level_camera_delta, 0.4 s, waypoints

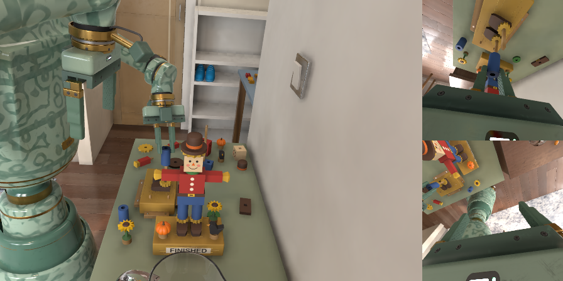R -183 241 500, -9 100 1, -12 0 -99, 110. L -89 456 765, 13 89 -44, 95 0 30, 24. Base. Camera 635, 4 48 88, 100 -8 0

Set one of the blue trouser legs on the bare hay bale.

R500500500 L500553500500500500495 B500500500
